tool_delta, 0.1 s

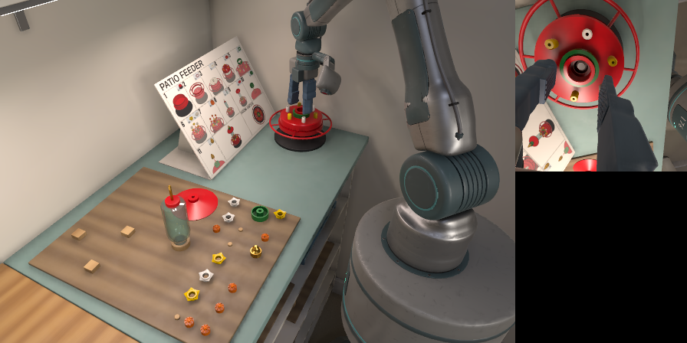R 141 571 1055, 3 100 -5, 54 -6 -84, 57. Base. Camera 694, -1 61 79, 100 1 0

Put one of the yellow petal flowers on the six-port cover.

R457532493499500500500 B500500500
